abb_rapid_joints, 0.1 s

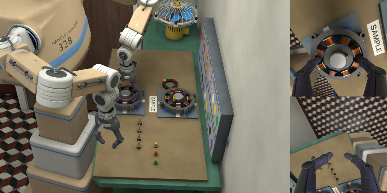R joints 105 38 -118 116 -68 2 -6, 342 -272 986, 0 0 -100, -99 14 0, 30, tips 0 -23 146, 0 23 146. L joints 83 9 -115 107 -66 -14 0, 275 116 882, -2 -1 -100, 99 -12 -2, 93, tips 0 54 146, 0 -55 147. Torso joints 605. Base. Camera 713 -1142 2049, -20 72 -66, 96 29 3
T_ROB_R: MoveAbsJ [104.6,38.4,-117.8,116.5,-68.2,1.7,-6.0], vmax, fine, tool0;
T_ROB_R: g_MoveTo 29.6;
T_ROB_R: Set_thumb [0.0,-23.3,145.6];
T_ROB_R: Set_index [0.0,22.9,146.1];
T_ROB_L: MoveAbsJ [82.9,8.8,-115.2,107.5,-66.0,-13.9,0.0], vmax, fine, tool0;
T_ROB_L: g_MoveTo 92.6;
T_ROB_L: Set_thumb [0.0,54.4,146.3];
T_ROB_L: Set_index [0.0,-54.8,147.1];
Set_torso [605.2];
Set_base [0.0,0.0,0.0];

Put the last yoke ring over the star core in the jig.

T_ROB_R: g_MoveTo 29.9;
T_ROB_R: Set_thumb [0.0,-24.1,145.9];
T_ROB_R: Set_index [0.0,23.7,146.5];
T_ROB_L: MoveAbsJ [84.2,8.8,-115.3,108.5,-66.0,-13.1,0.9], vmax, fine, tool0;
T_ROB_L: g_MoveTo 92.8;
T_ROB_L: Set_thumb [0.0,55.2,146.2];
T_ROB_L: Set_index [0.0,-54.6,147.3];
